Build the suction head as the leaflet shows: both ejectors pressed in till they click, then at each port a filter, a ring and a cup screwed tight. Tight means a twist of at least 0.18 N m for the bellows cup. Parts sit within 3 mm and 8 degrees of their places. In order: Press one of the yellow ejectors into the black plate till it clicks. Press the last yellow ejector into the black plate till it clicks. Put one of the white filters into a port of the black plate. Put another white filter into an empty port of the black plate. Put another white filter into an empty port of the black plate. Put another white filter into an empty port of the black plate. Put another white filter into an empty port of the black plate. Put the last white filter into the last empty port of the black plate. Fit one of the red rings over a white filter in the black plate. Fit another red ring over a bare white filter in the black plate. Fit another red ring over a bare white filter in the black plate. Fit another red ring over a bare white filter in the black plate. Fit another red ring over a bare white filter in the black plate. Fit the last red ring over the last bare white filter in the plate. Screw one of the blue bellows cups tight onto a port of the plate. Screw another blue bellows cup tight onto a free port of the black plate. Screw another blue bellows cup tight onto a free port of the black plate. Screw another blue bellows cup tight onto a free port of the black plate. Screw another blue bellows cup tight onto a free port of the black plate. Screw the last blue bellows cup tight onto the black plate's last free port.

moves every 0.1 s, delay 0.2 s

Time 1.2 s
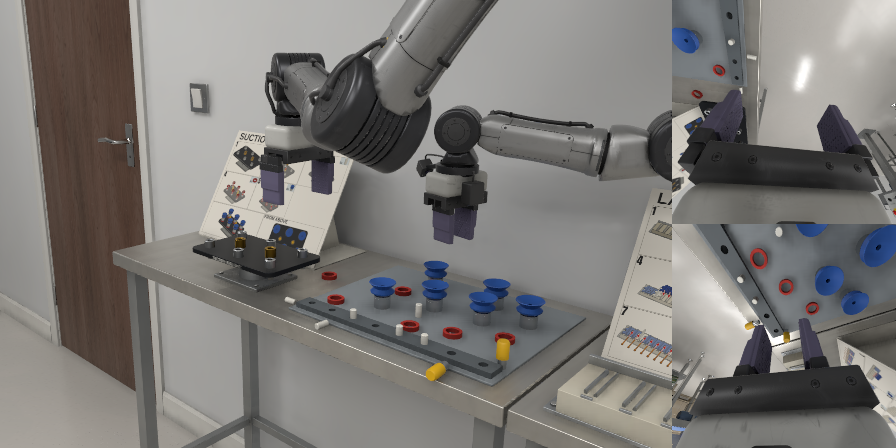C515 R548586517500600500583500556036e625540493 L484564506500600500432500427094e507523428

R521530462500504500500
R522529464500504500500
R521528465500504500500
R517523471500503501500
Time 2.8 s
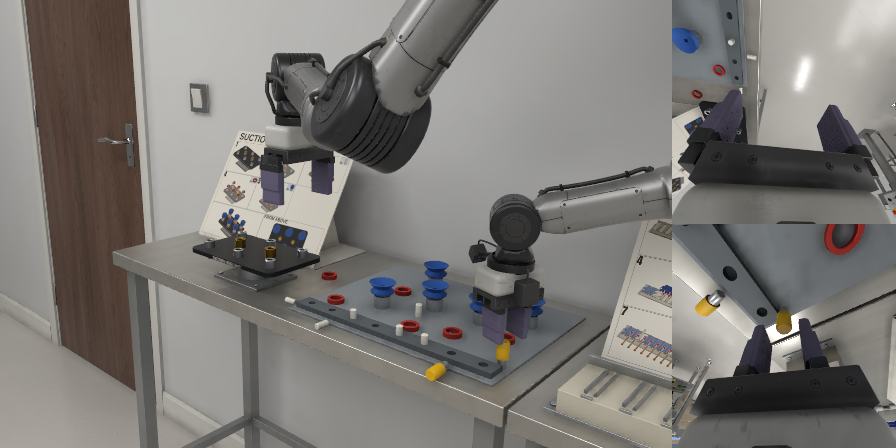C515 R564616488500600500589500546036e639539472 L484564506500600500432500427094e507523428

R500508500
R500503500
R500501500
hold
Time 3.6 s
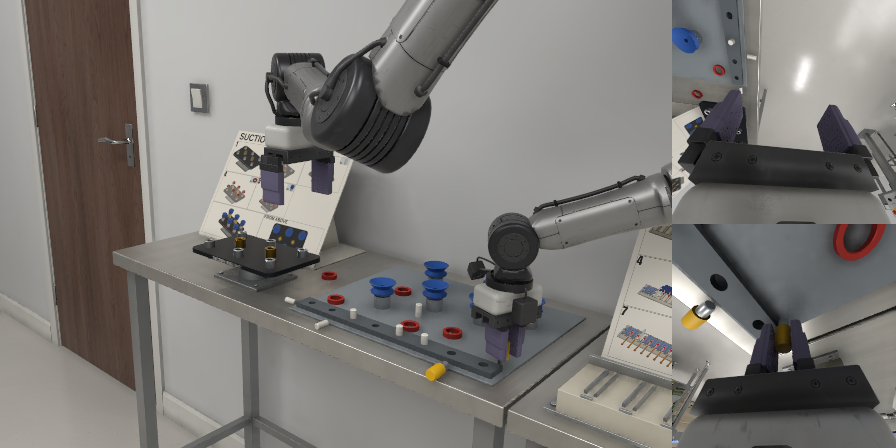C515 R564621488500600500589500546019e636539474 L484564506500600500432500427094e507523428

R501474496 L509499462
R501474494 L511499454
R501475492 L512499450
R502476489500496500500 L512499448
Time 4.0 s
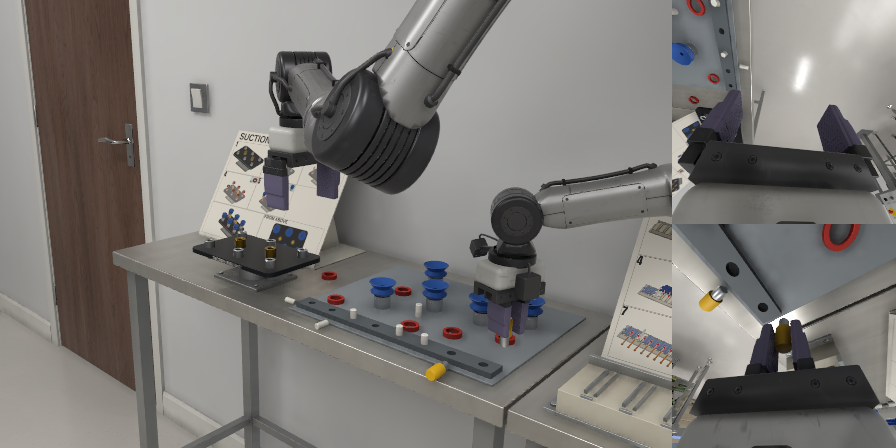C515 R564610487500600500589500546019e640539472 L487563493500600500432500427094e507527417

R503478486500493500500 L512499448
R503480483500491500500 L513499448
R503482481500491500500 L513499448
R503482480500491500500 L512499448
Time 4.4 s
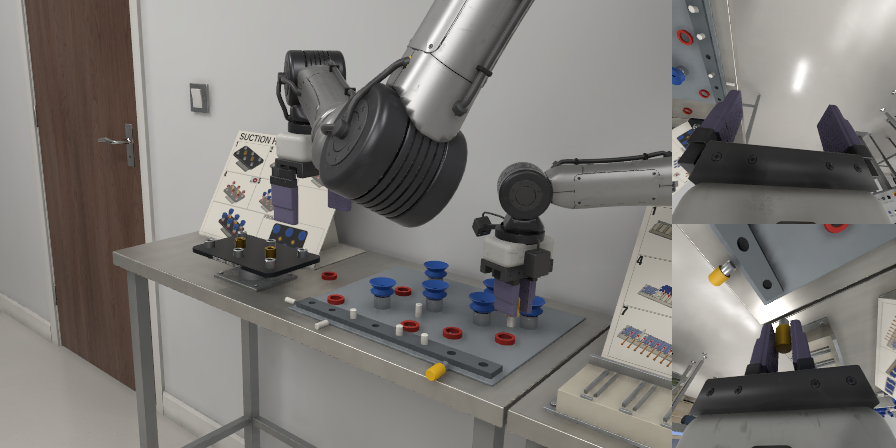C515 R565600482499600500586501552019e644538469 L491562471500600500432500427094e510529395

R504483479500492499500 L512498448
R504484479500492499500 L513498448
R503484479500491500500 L513499448
R503484479500491500500 L512499449
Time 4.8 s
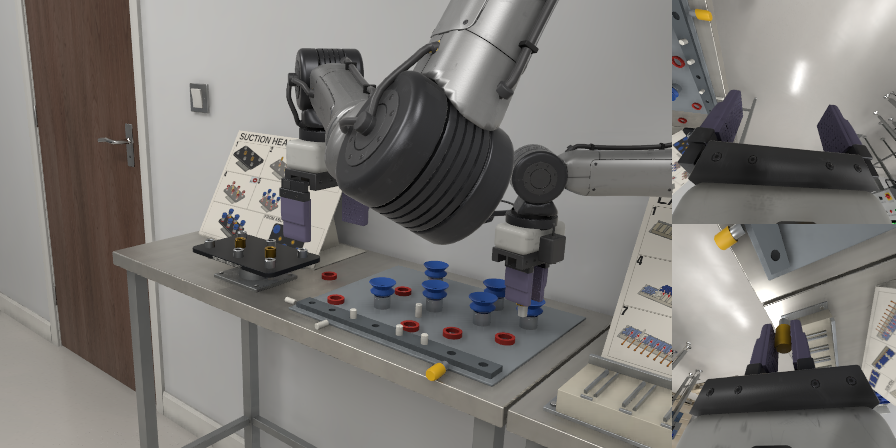C515 R566593473500600500578500562019e647537466 L496562449500600500432500427094e514526372

R504484479500492500500 L512499448
R504484479500492500500 L512498448
R504484479500492500500 L513498448
R504484479500491500500 L512498448
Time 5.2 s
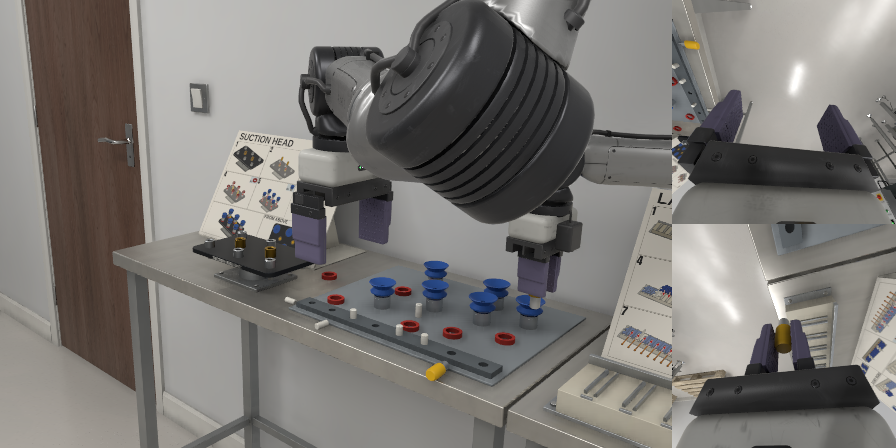C515 R568586464500600500570500572019e649536464 L501561427500600500432500427094e518515349

R503483478500492500500 L512499448
R503483479500492500500 L513499449
R503484479500492500500e500499497 L513498448
R504484479500491500500 L513498448e525453470
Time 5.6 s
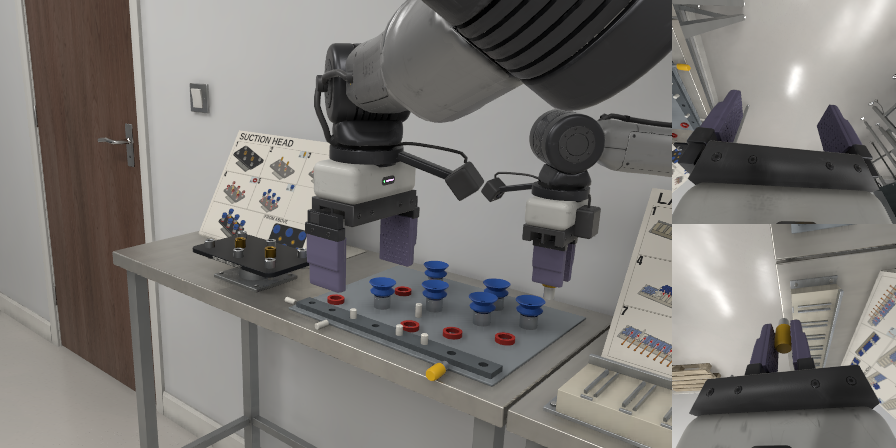C515 R569579456500600500561500580019e651535461 L506560405500600500432500427094e522496329

R504484480500492500500 L512499450e547469475
R504486482500493499500 L512499455e571493485
R503488485500494499500 L510499460e587513497
R502489486500494500500 L509500463e589522509
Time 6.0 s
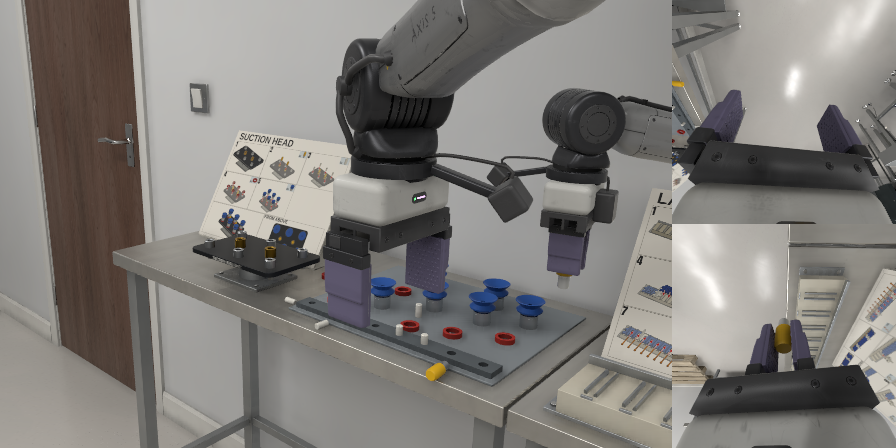C515 R570572447500600500551500586019e651534459 L510559383500600500432500427094e534478316

R503488485500494500500 L510500461e585521518
R503488484500494500500 L512500458e574517523
R502491488500495500500 L511500463e555512522
R501495493500497500500 L508500473e535508517
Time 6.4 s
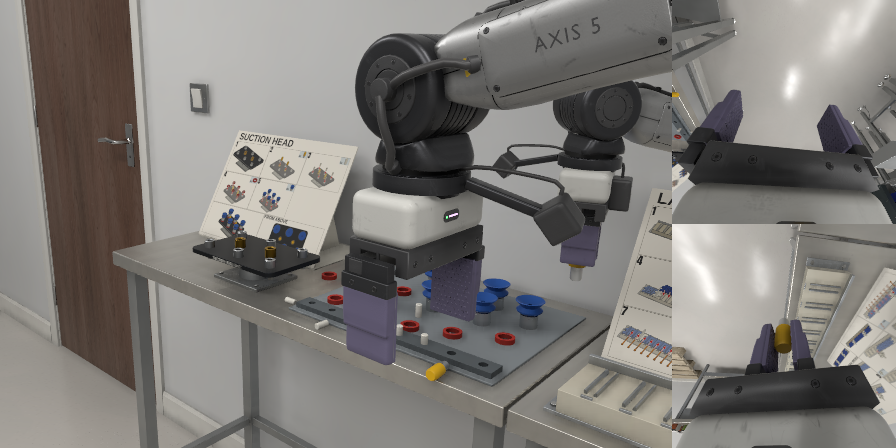C515 R571567440500600500543500590019e650534457 L514559366500600500432500427094e569483317

L504500484e520507512
L502500491e511506508
Le505504504
hold
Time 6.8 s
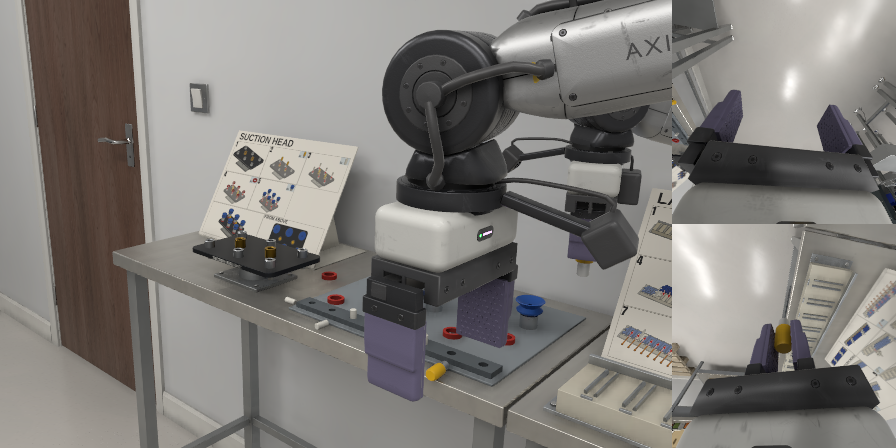C515 R572565438500600500539500592019e650533456 L517558356500600500432500427094e587487324

hold
hold
B501500499
B502500495
B505500490
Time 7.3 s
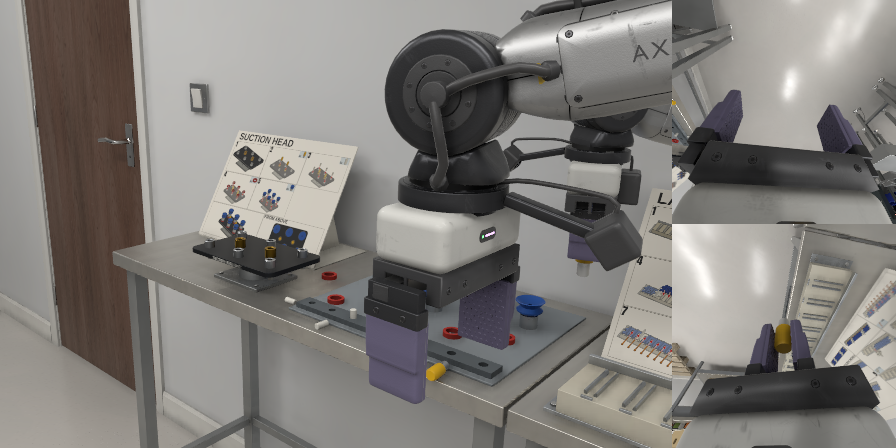C515 R572565438500600500539500592019e650534456 L517558355500600500432500427094e588488325

B508500485
B512500479
B515501474
B518501468
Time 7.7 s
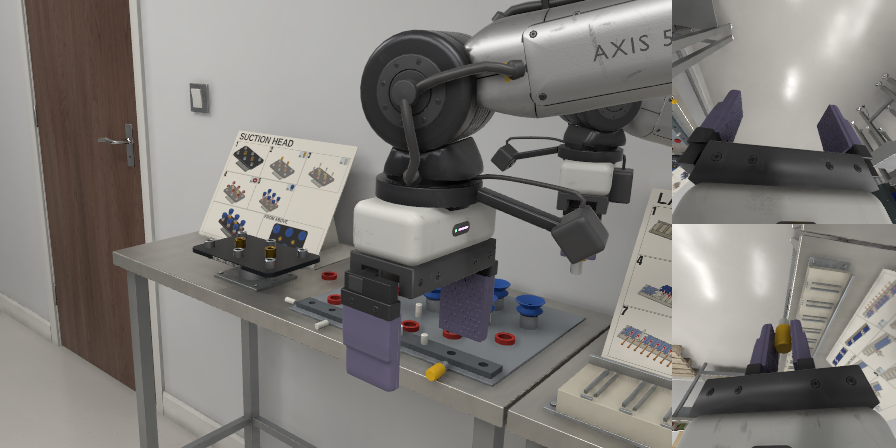C515 R570565440500600500542500591019e649534456 L512558360500600500430500429094e584488326

B522501463
B525503459
B529504455
L499500499 B533505450
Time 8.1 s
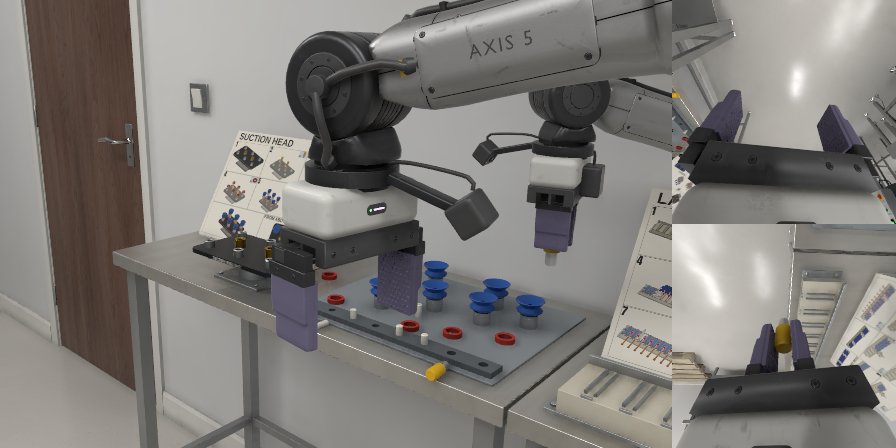C515 R564565449500600500551500586019e645534456 L499559375500600500423500436094e568488333

B537507445
B541509441
B544512438
B547516435
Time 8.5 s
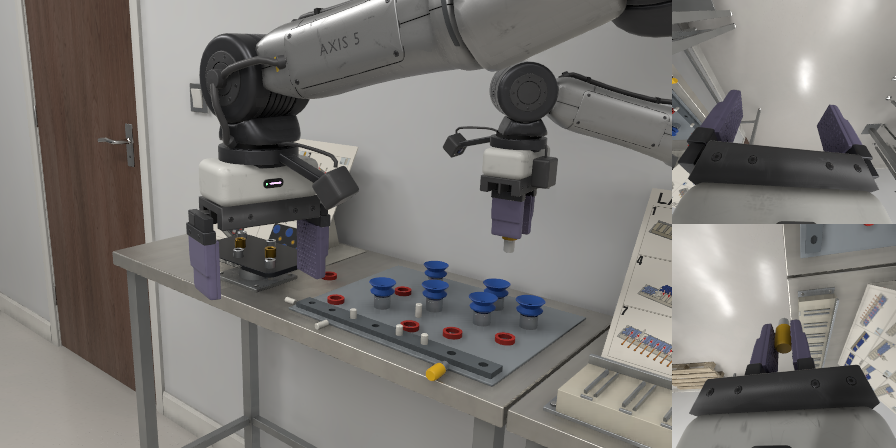C515 R554565463500600500563500577019e636534458 L478559399500600500414500448094e542488347

B551520431
B554523428
B556527425
B557533423
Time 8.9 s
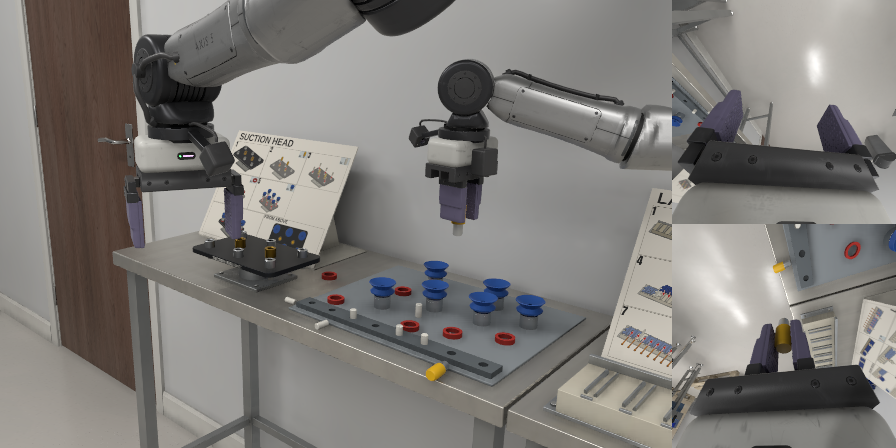C515 R540565483500600500577500564019e620534462 L453559436500600500406500466094e507488371

B558538422
B558542420
B557547418
B555551418
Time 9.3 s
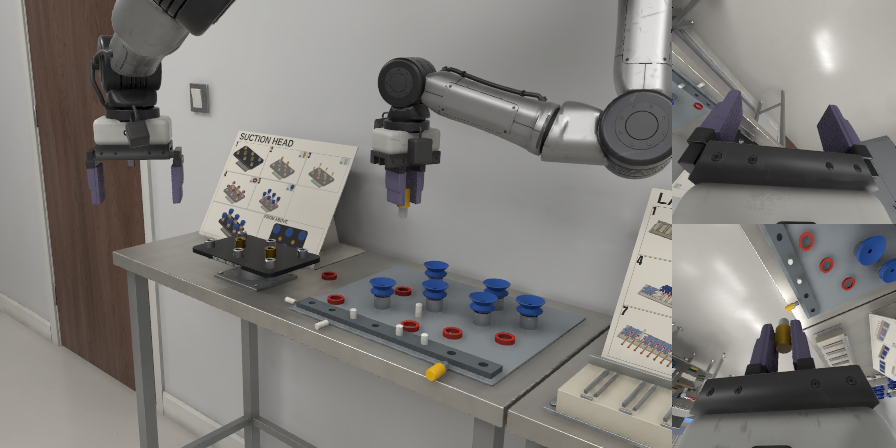C515 R523565508500600500590500544019e597534470 L427559481500600500401500488094e467488406

B553555417
B550559417
B546562417
B542564418
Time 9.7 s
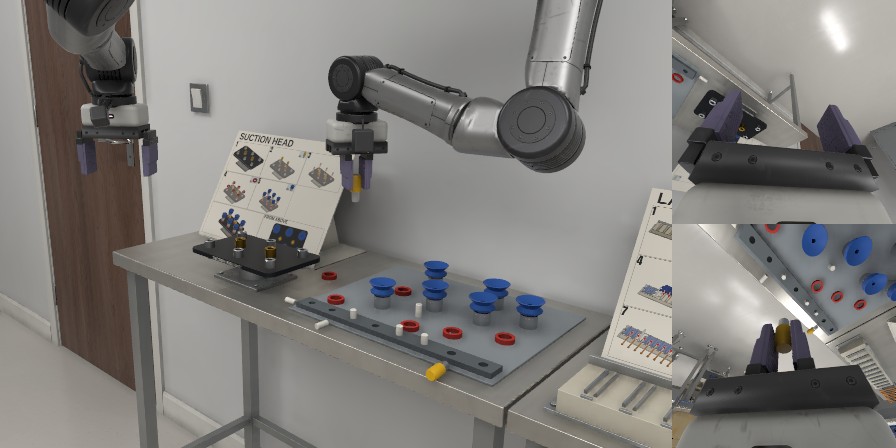C515 R505565535500600500598500521019e569534480 L406559532500600500401500513094e426488450

B537565418
B532566420
B527565421
B523564423
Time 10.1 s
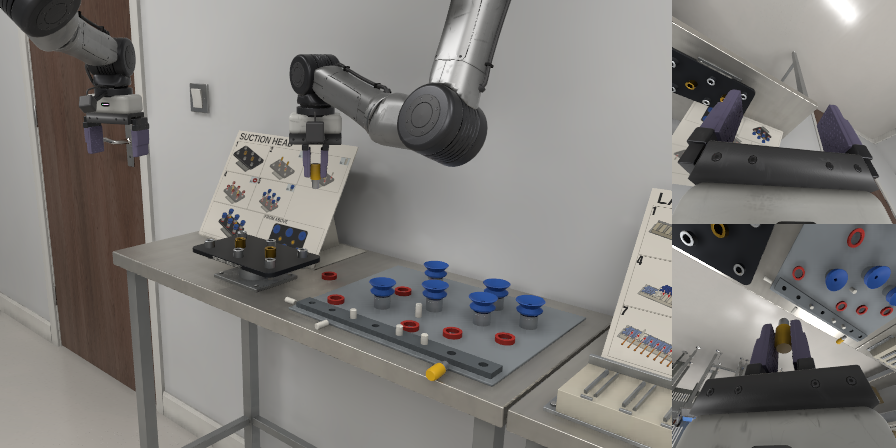C515 R487565560500600500600500497019e536534492 L390559581500600500407500536094e391488497

B518561426
B513559429
B509556431
B506552434
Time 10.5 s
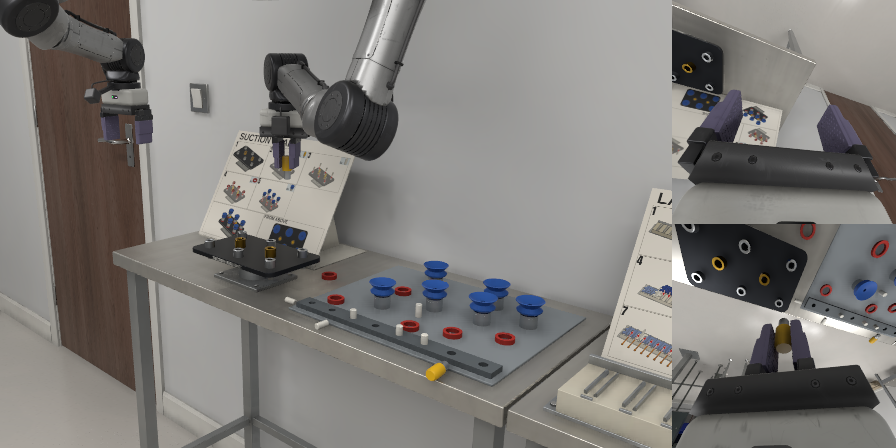C515 R472565581500600500597500475019e506534505 L383558623500600500417500556094e366488543

B503548438
B501544442
B499540445
B497536449
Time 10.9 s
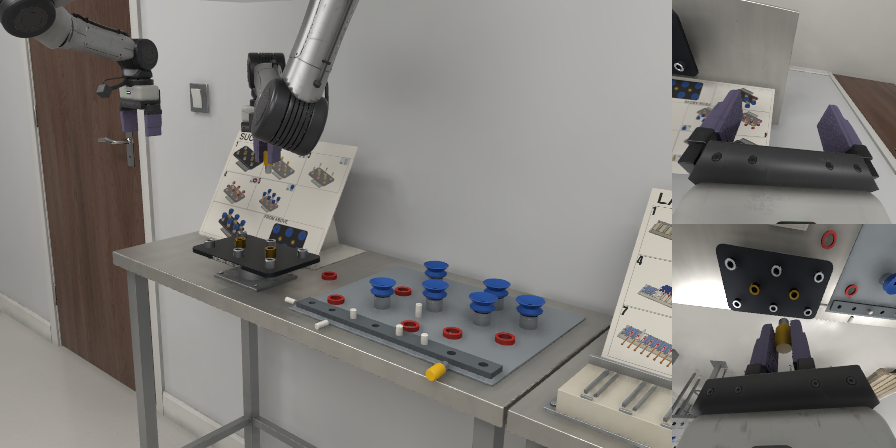C515 R462565596500600500590500457019e480534516 L382559654500600500429500571094e350488580

B497531454
B497527459
B496523464
B495519469
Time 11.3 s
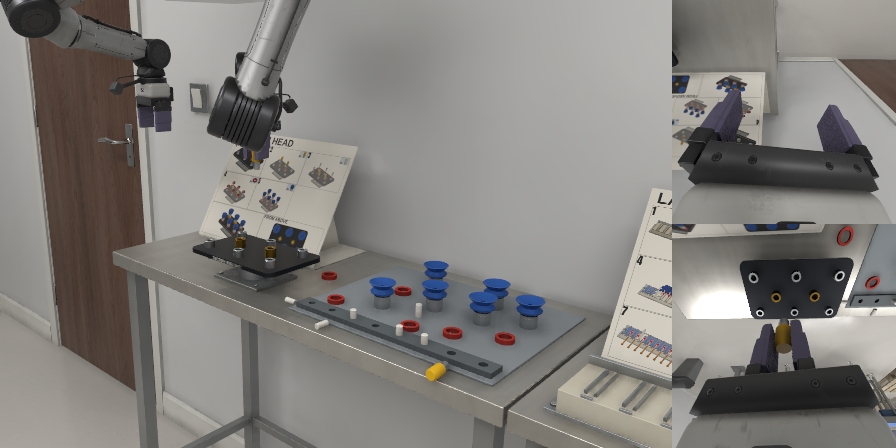C515 R456565605500600500583500445019e461534524 L385558675500600500440500580094e342488608

B496515474
B497512479
B498509484
B498506490
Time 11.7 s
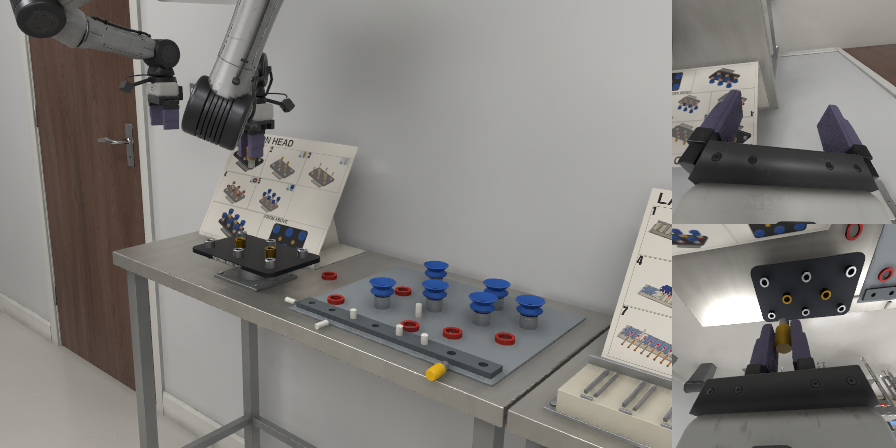C515 R452565610500600500578500437019e449534529 L388559685500600500448500585094e339488623

hold
hold
hold
hold
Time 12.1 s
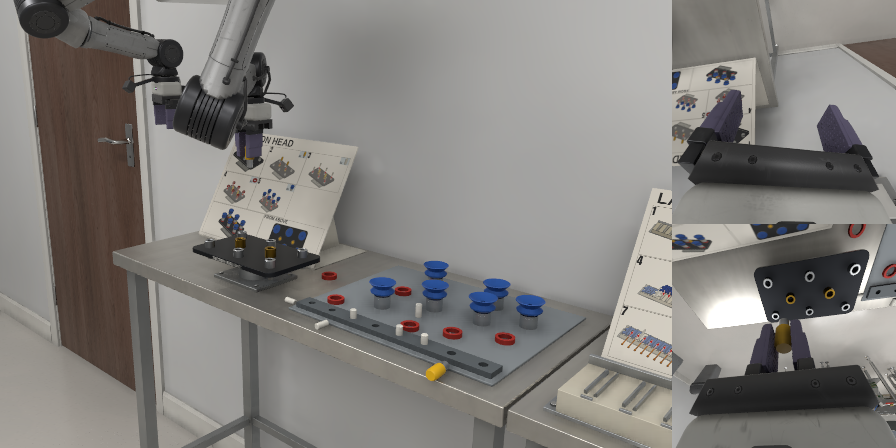C515 R451565611500600500576500436019e446534531 L389559688500600500450500586094e338488629

hold
R500501500 L500501500
R500507500e500507500 L500507500e500507500
R500516500e500516500 L500516500e500516500
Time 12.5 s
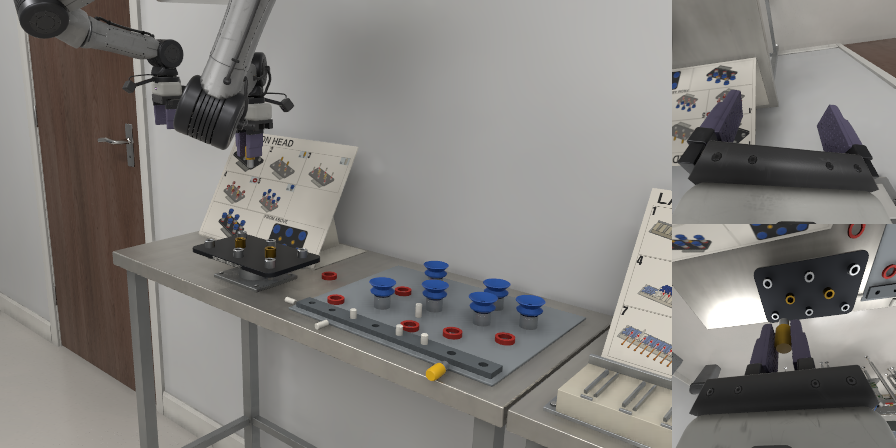C515 R451565611500600500577500436019e446534531 L389559688500600500450500586094e338488629

R500523500e500522500 L500523500e500522500
R500525500e500522499 L500525500e501523500
R500524500e500521499 L500524500e501523500
R500519500e500521500 L500519500e500521500
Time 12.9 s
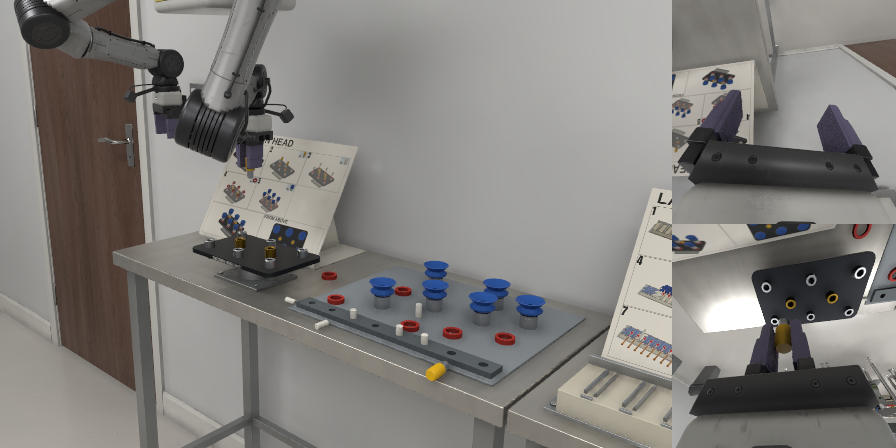C515 R451572611500600500577500436019e446539531 L389566688500600500450500586094e339493629

R500511500e500517501 L500511500e499515500
Le499506500
hold
hold
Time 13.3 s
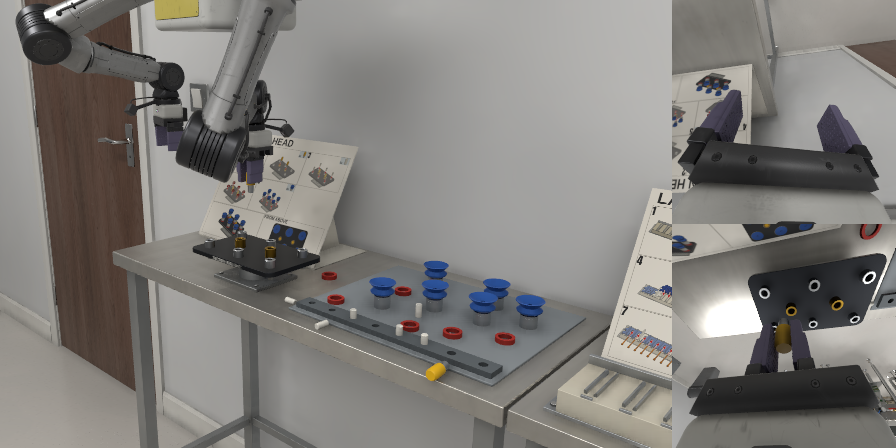C515 R451579611500600500577500436019e446548531 L389573688500600500450500586094e339502629

hold
hold
R498497495
R495496489500501500500
R490510482500503500500
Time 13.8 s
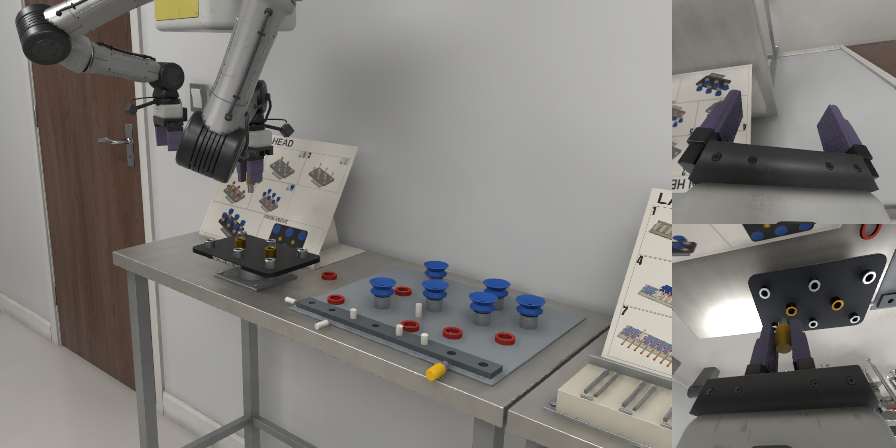C515 R451579611500600500576500436019e446548531 L389573688500600500450500586094e338502629

R488528478500503500500
R490538482500502500500
R495538489
R498531496
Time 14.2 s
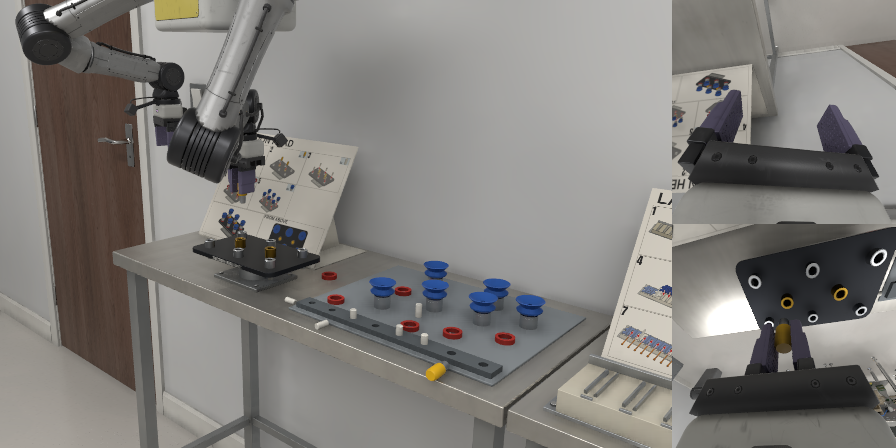C515 R447586603500600500574500433019e444546524 L389573688500600500450500586094e338502629

R499521498
R500512500
R500506500
R500503500
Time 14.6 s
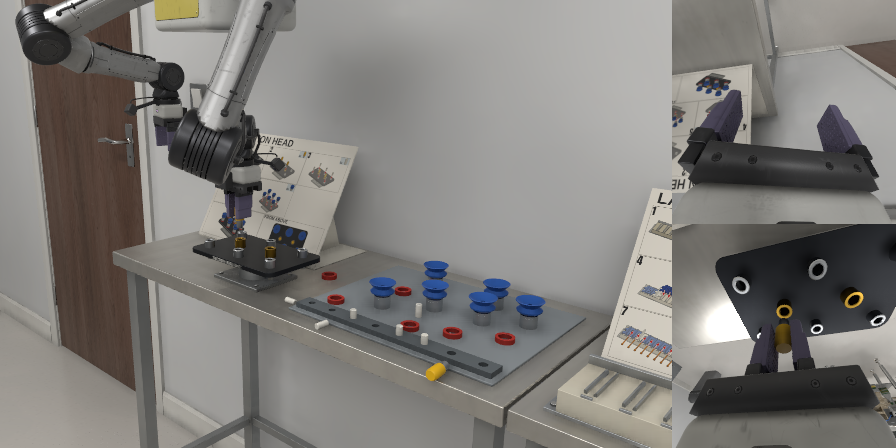C515 R446597602500600500574500433019e446546520 L389573688500600500450500586094e338502629

hold
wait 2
R500501500
R500503500
R500505500
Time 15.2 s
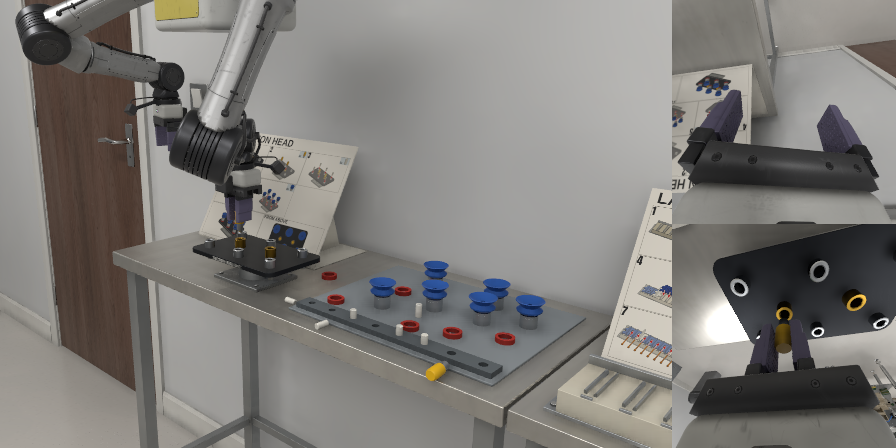C515 R446599602500600500574500433019e446546520 L389573688500600500450500586094e338502629

R500506499
R500506499
R500506499
R500506500
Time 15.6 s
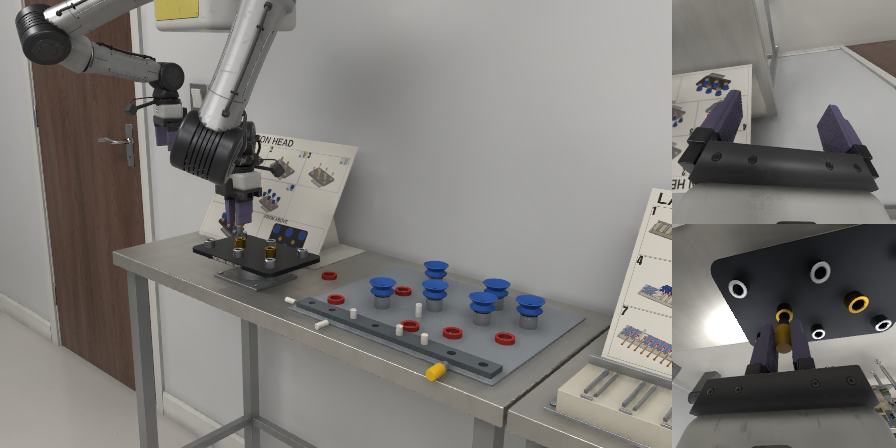C515 R446600602500600500574500433019e446547520 L389573688500600500450500586094e338502629

R500506500
R500506500
R500506500
R500505500
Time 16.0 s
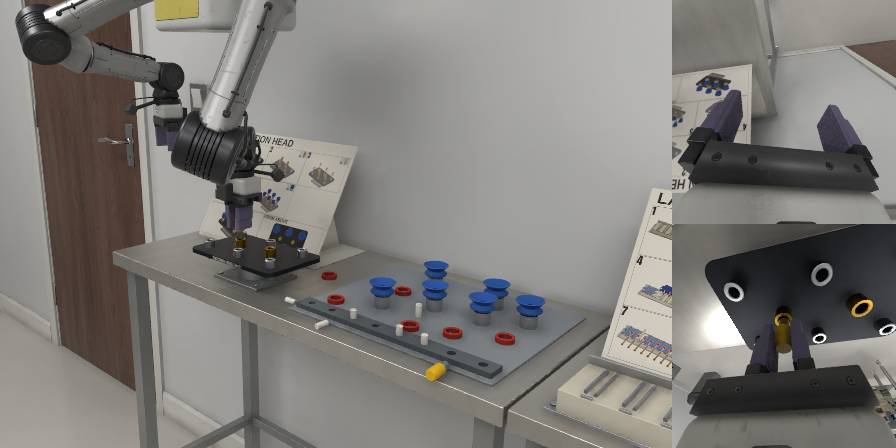C515 R446603601500600500574500433019e447547520 L389573688500600500450500586094e338502629

R500505500
R500506500
R500506500
R500506500
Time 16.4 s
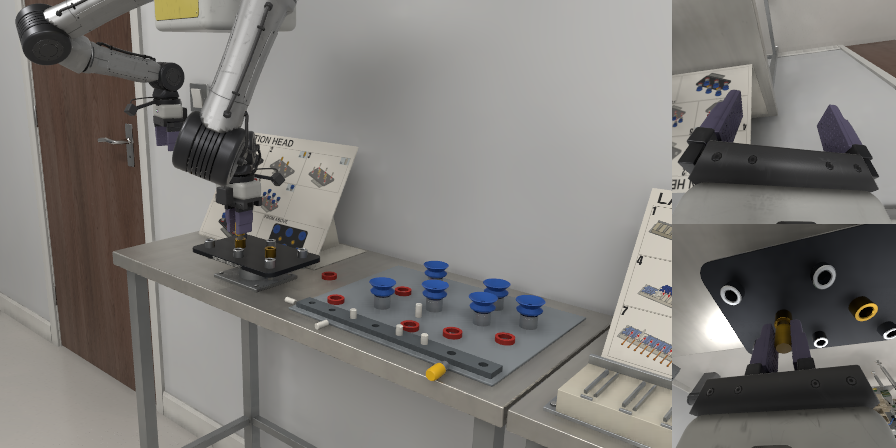C515 R446605601500600500574500433019e447547520 L389573688500600500450500586094e338502629

R500505500
R500506500
R500508500
R500511500
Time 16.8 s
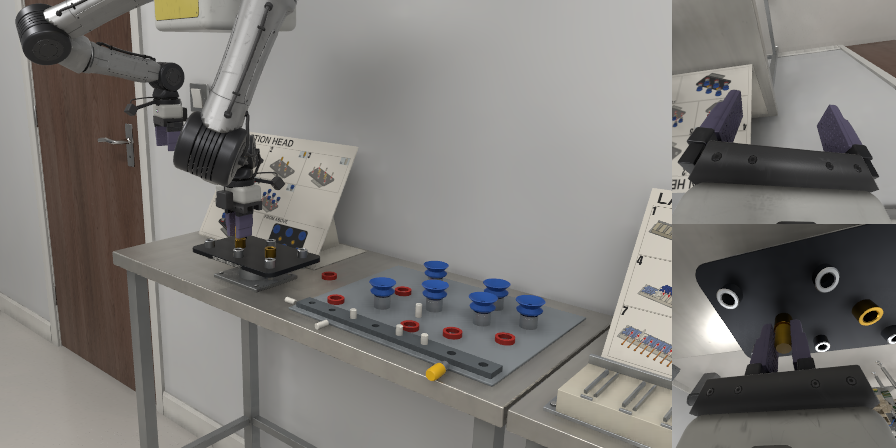C515 R446607601500600500574500433019e447547521 L389573688500600500450500586094e338502629

R500513500 L500500501
R500500500
hold
hold
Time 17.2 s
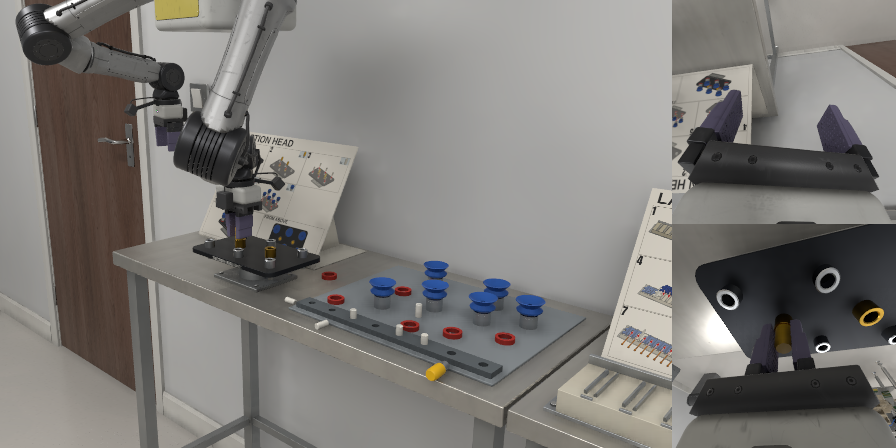C515 R446608601500600500574500433019e447547521 L389573688500600500450500586094e339502629

hold
hold
hold
R500500500500500500517
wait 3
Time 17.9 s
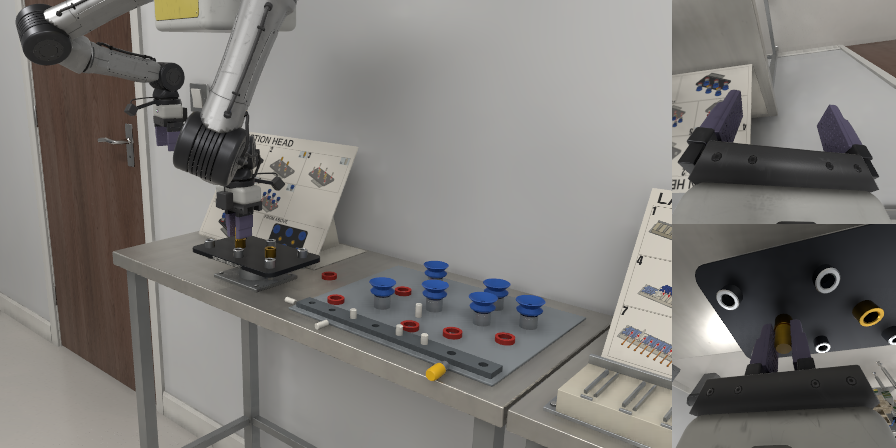C515 R446608601500600500574500433019e447547521 L389573688500600500450500586094e339502629

hold
hold
hold
hold
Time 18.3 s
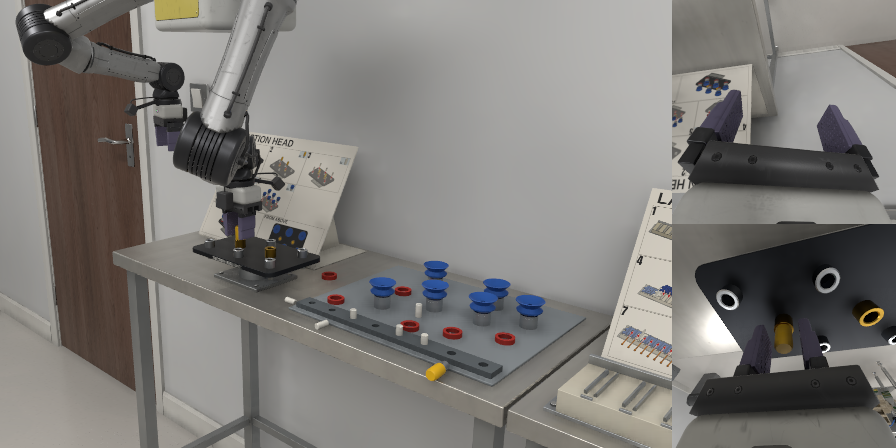C515 R446608601500600500574500433036e447547521 L389573688500600500450500586094e339502629

R500486499
R502473497500502501500
R508471489498508502500
R515479479496515503500
R521491469495521505500 L500500499
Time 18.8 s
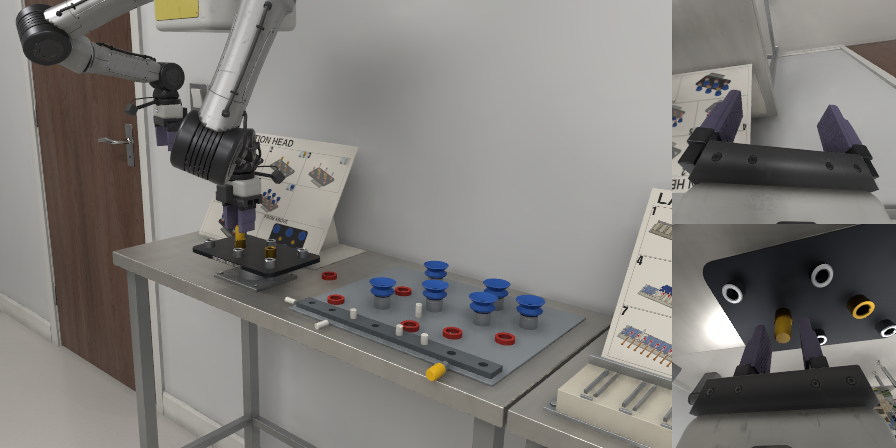C515 R446602601500600500573501432036e446546520 L389573688500600500450500586094e339502629

R524501464495525507500
R526506462495527507500e496490476
R527506463496527507500
R527506463497527508500
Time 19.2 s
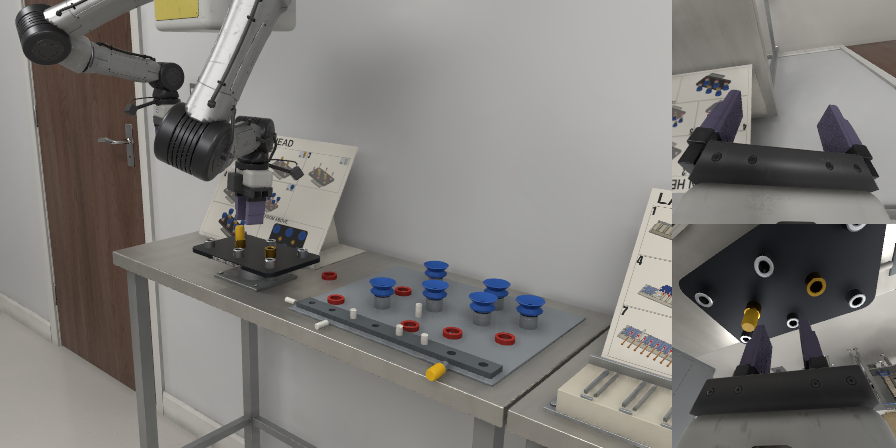C515 R454597589491600496551501414036e442543512 L389573688500600500450500586094e338502629

R527507463498527508500
R527507464499527508500
R526506464499527508500
R527506465500527508500
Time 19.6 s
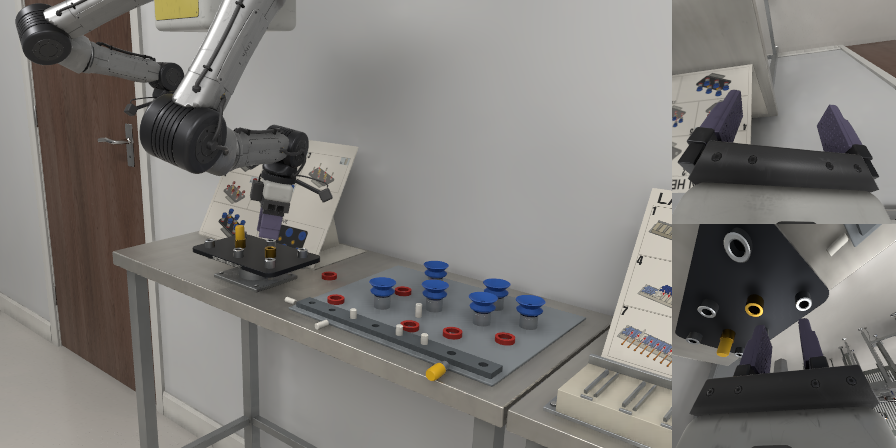C515 R465600573478598498514501401036e440538503 L389573688500600500450500586094e339502628

R527506465501527508500
R527506465502527508500
R527506465503527508500
R528506466504527507500
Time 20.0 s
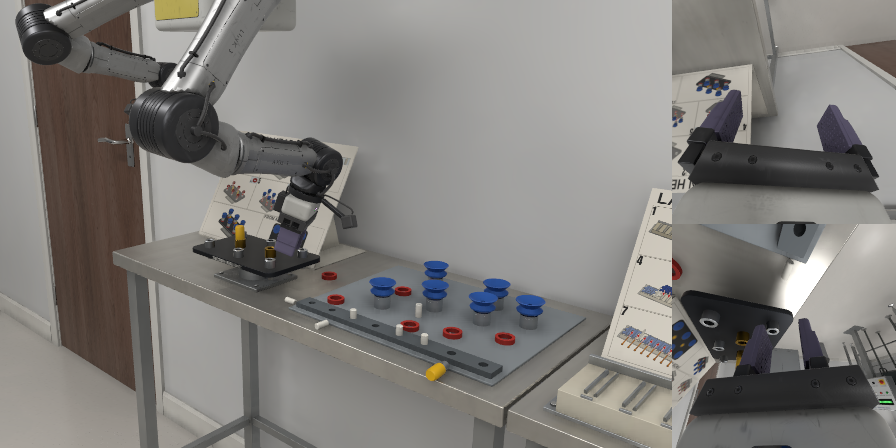C515 R476602558467594509474500403036e438534497 L389573688500600500450500586094e339502628

R528506466504527507500
R529506466505527507500
R529506466506527506500
R530506466506527505500
